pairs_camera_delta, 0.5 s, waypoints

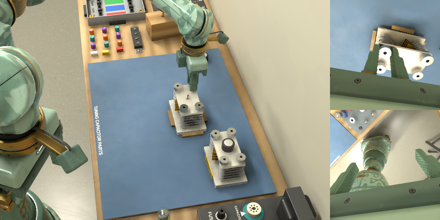R -178 115 654, 0 68 73, -30 70 -65, 110. L 77 -76 1301, 0 68 73, 18 72 -67, 22. Base. Camera 1864, 0 -68 -73

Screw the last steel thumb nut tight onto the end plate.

R: position x=+0 y=+0 z=+0 | L: position x=+0 y=+1 z=+0 rotation rx=+0.0 ry=+46.2 rz=+49.6 grip=-6 | base forward=+0 left=+0 turn_left=+0.0
